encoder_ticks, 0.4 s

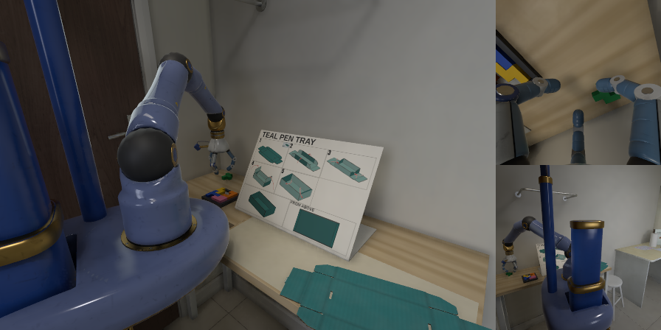R joints -60 53 -16 74 16 54 1, 424 442 64, 1 0 -100, 77 64 1, 56, tips 0 -36 138, 31 18 138, -31 18 138. Torso joints 491. Base. Camera -31 -523 439, 50 81 -32, 84 -54 -3
1363,2656,1862,2891,2230,2665,2062,56,0,-36,138,31,18,138,-31,18,138,491,0,0,2048

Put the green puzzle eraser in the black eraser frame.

1364,2653,1862,2894,2230,2664,2061,57,0,-36,138,31,18,138,-31,18,138,491,5,32,2037
